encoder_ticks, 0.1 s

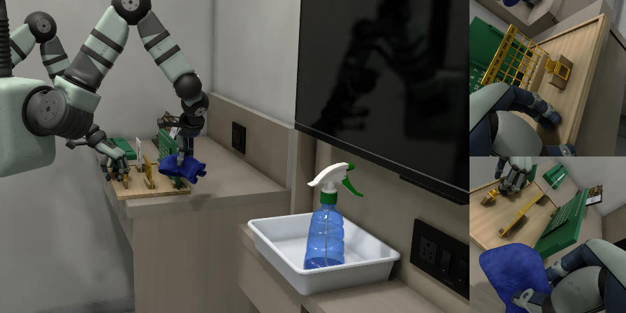R joints 157 15 -48 127 -50 -24 -73, 368 -322 118, -2 2 -100, 68 73 0, 8, tips 26 19 105, 18 42 105, 3 36 105, -10 38 102. L joints 135 -12 22 123 -21 18 -49, 377 -54 19, 6 -5 -100, -35 93 -7, 26, tips 14 -17 105, 20 -53 105, 5 -58 105, -8 -34 55. Torso joints 614. Base. Camera -758 -1220 507, 81 53 -25, 55 -84 2
3833,2215,1505,3488,1483,1779,1215,8,26,19,105,18,42,105,3,36,105,-10,38,102,3588,1916,2304,3450,1811,2253,1485,26,14,-17,105,20,-53,105,5,-58,105,-8,-34,55,614,0,0,2048

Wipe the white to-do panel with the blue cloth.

3832,2216,1506,3486,1482,1778,1215,0,15,43,98,16,27,99,4,32,102,-10,38,102,3574,1903,2308,3400,1823,2228,1506,25,12,-22,105,20,-63,107,5,-58,106,-8,-34,55,614,0,0,2048
